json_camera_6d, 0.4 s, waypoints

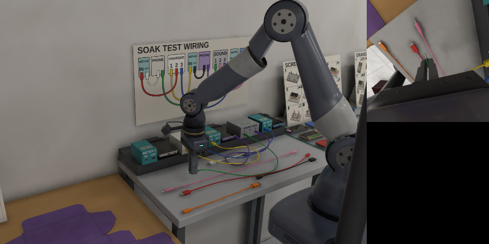R 30 150 1095, -1 93 36, -34 -34 88, 8. Base. Camera 591, 1 -94 -35
{"arm": {"position": [0.030, 0.150, 1.095], "rotation": [-0.940, 0.113, -0.322, -0.341, -0.337, 0.878], "gripper": 0.008}, "base": [0.000, 0.000, 0.000]}

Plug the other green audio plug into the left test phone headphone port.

{"arm": {"position": [0.022, 0.113, 1.113], "rotation": [-0.973, -0.088, 0.215, 0.232, -0.342, 0.911], "gripper": 0.000}, "base": [0.000, 0.000, 0.000]}
